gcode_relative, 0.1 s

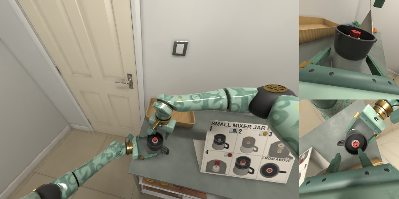R 419 -36 191, 1 0 -100, 39 92 0, 53. L 427 8 55, 28 -94 -20, -96 -29 1, 110. Base. Head 3 40. Camera 125 5 670, 76 4 -64, 5 -100 0

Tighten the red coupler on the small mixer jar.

T1 G91 G1 X-6.2 Y-14.1 Z3.5 A0.2 B0.0 C7.1 S64.2
T2 G91 G1 X-4.8 Y15.8 Z4.9
